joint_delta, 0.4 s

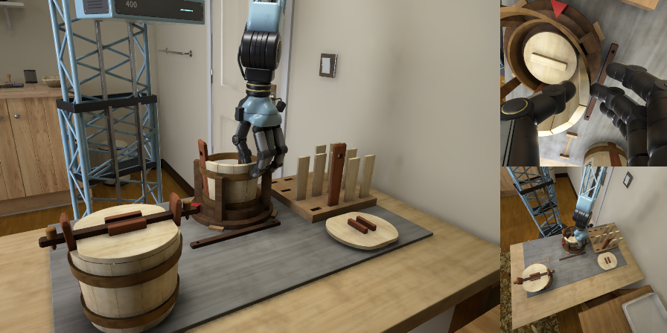R joints -20 66 -25 112 74 25 -56, 603 -13 176, -5 1 -100, 99 -14 -5, 17, tips 0 -22 174, 30 37 178, 0 18 176, -30 36 178. Torso joints 866. Base. Camera 1130 -682 471, -59 73 -34, 77 63 3

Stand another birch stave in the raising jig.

R500500500500500500500514t500495502i500500501m500508502r500501500
